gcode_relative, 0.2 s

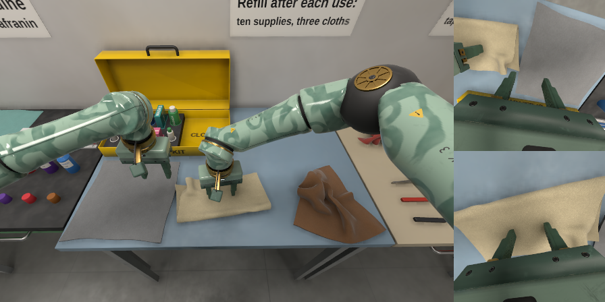R 434 15 24, -1 -1 -100, -16 99 -1, 58. L 443 191 112, 1 0 -100, -1 100 0, 54. Base. Head 0 49. Camera 131 0 561, 66 0 -75, 0 -100 0

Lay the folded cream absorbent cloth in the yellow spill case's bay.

T1 G91 G1 X0.5 Y0.0 Z-5.6
